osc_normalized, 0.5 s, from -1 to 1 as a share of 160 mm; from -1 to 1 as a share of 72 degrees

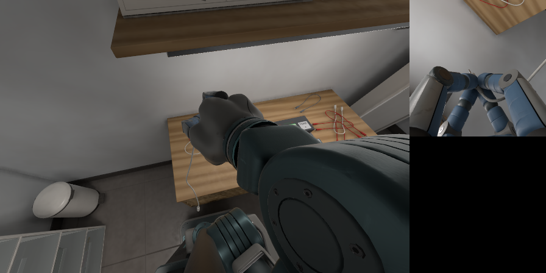R -5 410 455, -13 75 -65, -99 -8 10, 5, tips 0 -12 155, 12 0 158, 0 12 157, -11 0 158. Base. Head 78 60. Camera -46 228 698, 10 49 -87, 98 -21 0

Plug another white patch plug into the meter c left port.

[0.000, 0.000, 0.000, 0.000, 0.000, 0.000, 1.00, 0.000, 0.000, 0.000, 0.000, 0.000, 0.000, 0.000, 0.000, 0.000, 0.000, 0.000, 0.000, 0.000, 0.000, 0.000, 0.000, 0.000]
